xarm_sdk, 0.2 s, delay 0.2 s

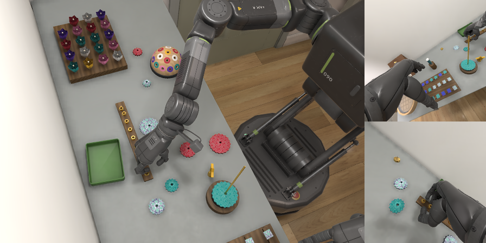R 705 -117 40, 2 14 -99, 100 -3 1, 12, tips 17 27 106, 17 65 108, 6 43 74, -10 40 66, -22 39 59. L 534 277 293, -2 -8 -100, -98 20 0, 96, tips 15 12 123, 21 -106 124, 4 -106 125, -13 -107 122, -28 -104 102. Camera 901 168 978, -34 -34 -88, -82 56 9
right.set_servo_cartesian([704.8, -117.1, 39.6, 179.2, -7.9, 88.1])
right.set_gripper_position(109)
right.move_thumb(17.5, 26.9, 106.5)
right.move_index(17.4, 65.2, 108.0)
right.move_middle(5.9, 43.2, 73.7)
right.move_ring(-9.7, 40.2, 66.3)
right.move_little(-21.7, 38.9, 59.4)
left.set_servo_cartesian([534.4, 276.7, 292.6, -180.0, -4.8, -101.7])
left.set_gripper_position(850)
left.move_thumb(15.1, 12.0, 123.1)
left.move_index(21.1, -105.6, 124.2)
left.move_middle(4.0, -106.2, 125.3)
left.move_ring(-12.5, -106.9, 121.5)
left.move_little(-28.1, -104.4, 102.2)

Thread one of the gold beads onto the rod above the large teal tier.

right.set_servo_cartesian([710.7, -120.6, 31.4, 178.8, -7.9, 88.1])
right.set_gripper_position(81)
right.move_thumb(17.4, 29.2, 106.1)
right.move_index(17.2, 64.9, 107.2)
right.move_middle(5.9, 43.6, 74.0)
right.move_ring(-9.7, 40.2, 66.1)
right.move_little(-20.7, 38.9, 59.4)
left.set_servo_cartesian([533.8, 276.9, 292.9, -180.0, -4.8, -101.7])
